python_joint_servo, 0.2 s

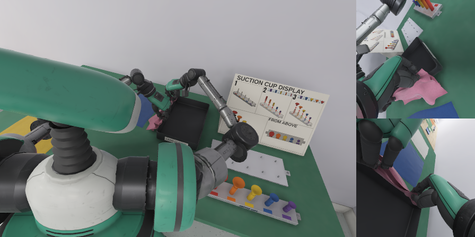R joints 88 55 -61 88 94 -68 -46, 626 -226 84, 26 -9 -96, 34 94 1, 0, tips 17 44 122, 22 56 127, 5 52 124, -13 47 122, -27 49 109. L joints 84 2 -59 83 80 -81 -42, 477 -172 82, 19 -6 -98, 34 94 1, 0, tips 18 -47 123, 20 -61 125, 3 -44 124, -13 -47 122, -27 -50 110. Torso joints 161. Base. Camera -121 -163 619, 74 -11 -67, -4 -99 11
right.servo_j([1.527, 0.956, -1.059, 1.541, 1.641, -1.182, -0.807])
right.gripper.move(0.000)
right.move_thumb(0.017, 0.044, 0.122)
right.move_index(0.022, 0.056, 0.127)
right.move_middle(0.005, 0.052, 0.124)
right.move_ring(-0.013, 0.047, 0.122)
right.move_little(-0.027, 0.049, 0.109)
left.servo_j([1.465, 0.032, -1.025, 1.442, 1.395, -1.411, -0.737])
left.gripper.move(0.000)
left.move_thumb(0.018, -0.047, 0.123)
left.move_index(0.020, -0.061, 0.125)
left.move_middle(0.003, -0.044, 0.124)
left.move_ring(-0.013, -0.047, 0.122)
left.move_little(-0.027, -0.050, 0.110)
torso.move(0.161)
base.move(0.000, 0.000, 0.000)

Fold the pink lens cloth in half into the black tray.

right.servo_j([1.503, 1.014, -1.034, 1.553, 1.677, -1.193, -0.855])
right.move_thumb(0.021, 0.076, 0.103)
right.move_index(0.018, 0.025, 0.112)
right.move_middle(0.005, 0.044, 0.120)
left.servo_j([1.476, -0.031, -1.044, 1.401, 1.369, -1.389, -0.714])
left.move_thumb(0.021, -0.081, 0.101)
left.move_index(0.020, -0.039, 0.116)
left.move_middle(0.006, -0.036, 0.119)
